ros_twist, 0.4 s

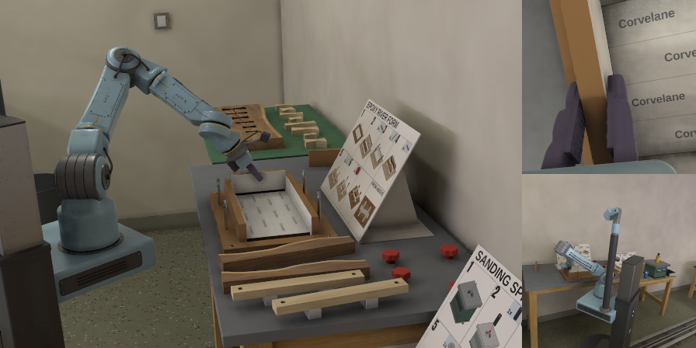R 547 -111 73, 48 -33 -81, -56 -83 1, 17. Base. Camera -710 -1527 693, 63 71 -31, 73 -68 -5

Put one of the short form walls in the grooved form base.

twist: {linear: {x: 0.004, y: 0.006, z: -0.020}, angular: {x: 0.00, y: 0.00, z: 0.00}}
gripper: {position: 0.000}
cmd_vel: {linear: {x: 0.000, y: 0.000}, angular: {z: 0.000}}
